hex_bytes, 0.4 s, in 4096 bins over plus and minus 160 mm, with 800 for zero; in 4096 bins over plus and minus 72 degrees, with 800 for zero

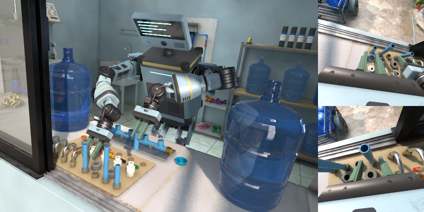R -261 516 887, -34 74 -58, -86 0 51, 44. L -53 387 831, -34 74 -58, -87 -1 49, 20. Base. Camera 608, 3 29 96, 100 -10 0

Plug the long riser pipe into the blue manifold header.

8587FD9148017F87FF98D800800800800800800FFF800800800
